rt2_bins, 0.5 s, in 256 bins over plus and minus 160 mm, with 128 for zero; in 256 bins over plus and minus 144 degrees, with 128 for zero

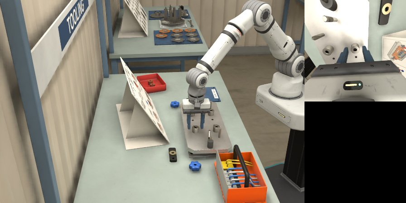R 636 109 80, 0 0 -100, 93 -36 0, 44. Camera 1286 1265 905, -32 -82 -47, -92 38 -3

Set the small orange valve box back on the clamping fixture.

0 126 196 173 128 128 128 152
